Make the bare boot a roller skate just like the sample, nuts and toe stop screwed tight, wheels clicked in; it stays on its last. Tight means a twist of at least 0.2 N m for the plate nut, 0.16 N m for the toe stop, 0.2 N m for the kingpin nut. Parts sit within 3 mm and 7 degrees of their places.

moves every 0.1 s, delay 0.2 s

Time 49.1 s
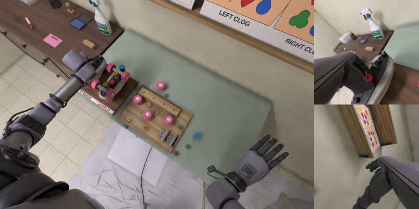C569 R593644258582544536518420557096t515488623i526605624m505606625r484606622l460602603e515648152 L408683374499600500530500405019t516471624i522436625m505438624r488457555l472459550e384626274 E533569

hold
hold
L500500500500499500500t501487497i500506499m500505499
L500499500500497500500t500496499i500502500m500502500
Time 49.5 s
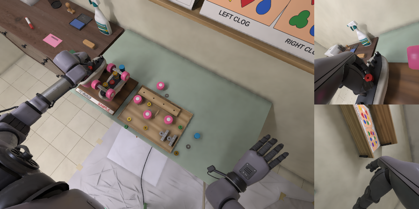C569 R593644258582544536518420557096t515488623i526605624m505606625r484606622l460602603e515648152 L408683375500600501515501401019t516471624i522436625m505438624r488457555l472459550e382624274 E533569

L501497501500491500500t500501500i500500499m500500499
L501497501500484500500i500500499m500500499
L500499501500468500500i500499500m500499500
L498501501499452500500t500500499m500499500
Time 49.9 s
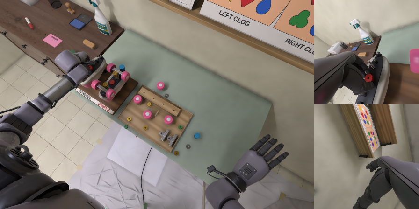C569 R594644258582544536518420557096t515488623i526605624m505606625r484606622l460602603e514648152 L408682375500600501528501404022t515473625i522436624m505437624r488457555l472459550e385626274 E533569

L499502501499445500500t500501499i500496500m500497500
L500502501500448501500t501503500m500496500
L501502501500468501500t502502500i500498500
L501501500499488501500m500498500
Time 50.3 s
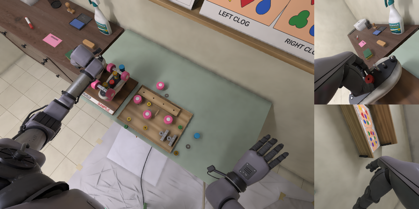C569 R594644258582544536518420557096t515488623i526605624m505606625r484606622l460602603e514648152 L407683375501600501586499449028t515476624i522432624m505434625r488457555l472459550e407636282 E533569

Lt500501500i500499501m500498500r500502504l500502503
Lt499500500m500498500r500501505l501503505
L500500500t499497500m500501501r500503510l501503509
Lt499494500i500504500m500504501
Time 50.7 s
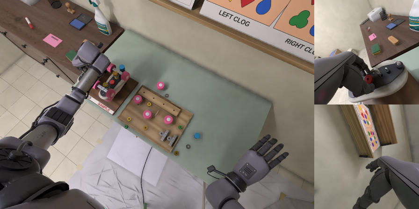C569 R594644258582544536518420557096t515488623i526605624m505606625r484606622l460602603e514648152 L408683375500600500591500459032t516477624i522431625m505431625r488458559l473461553e411637284 E533569

L499500499i500505500l500500504
Lt500495500i500505500m500506500
Lt500501500i500505500m500506500
Lt500501500i500505500m500506500
